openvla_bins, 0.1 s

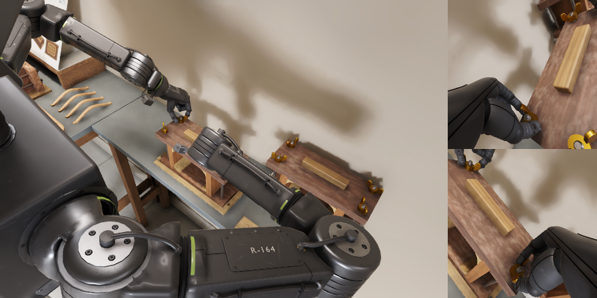R -5 50 774, -4 67 74, 43 -65 62, 7, tips 4 25 103, 14 53 105, 5 37 58, -8 35 51, -18 33 46. L -134 -99 905, -4 68 74, -95 20 -23, 8, tips 20 -25 104, 12 -55 106, 6 -36 61, -8 -34 55, -17 -33 49. Base. Camera 761, 3 -67 -74

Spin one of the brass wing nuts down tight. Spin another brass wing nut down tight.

128 128 128 128 128 128 14 128 128 128 128 128 128 128 128 128 127 129 129 128 128 128 128 128 128 129 138 138 23 128 128 128 128 128 128 128 128 128 128 128 128 128 128 128 128 128 128
